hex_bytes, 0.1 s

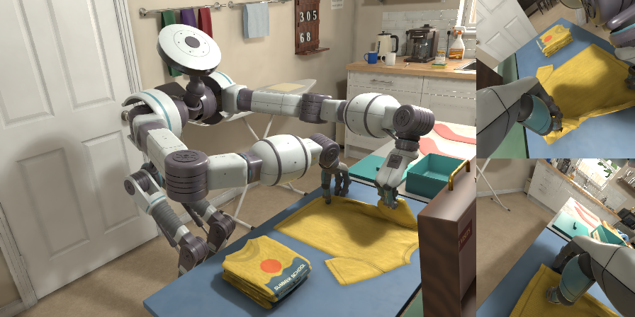R 298 664 1151, -1 100 -1, 72 1 70, 49, tips 21 23 153, 30 92 155, 6 92 155. L 420 586 961, 19 96 18, 68 -27 68, 0, tips 20 -47 154, 31 -62 155, 6 -61 153. Base. Camera 1485, -3 39 92, 100 7 0

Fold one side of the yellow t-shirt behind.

7FC7EF8018177FE7FFAA77FF8158008007F18008007ED800800800800800800800FFF800800800800800800800800800800800800
